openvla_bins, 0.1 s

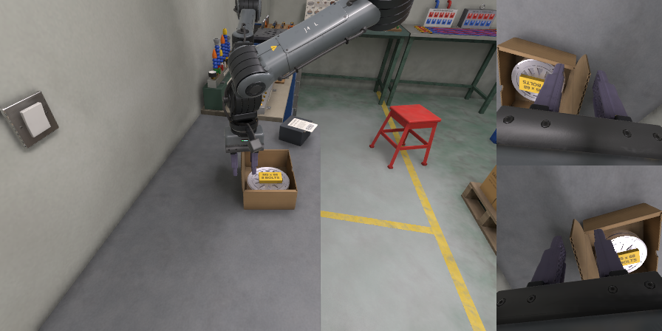R -14 -191 980, 0 78 62, 100 6 -8, 40. L -11 9 729, 0 79 62, -99 7 -9, 40. Base. Camera 671, 0 -78 -62

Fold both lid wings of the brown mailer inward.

129 128 128 128 130 130 32 130 128 128 128 111 115 41 128 128 128
